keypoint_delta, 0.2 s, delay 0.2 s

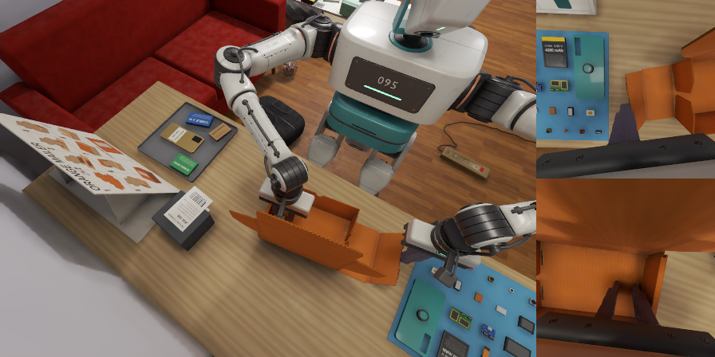R 43 720 259, 0 100 -1, -91 0 41, 30. L 347 662 131, 0 100 0, -92 -1 40, 0. Base. Camera 735, 0 88 48, 100 0 0

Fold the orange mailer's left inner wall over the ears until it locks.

R500515500497500503505500498 L482537505448489522456500519 B500500500
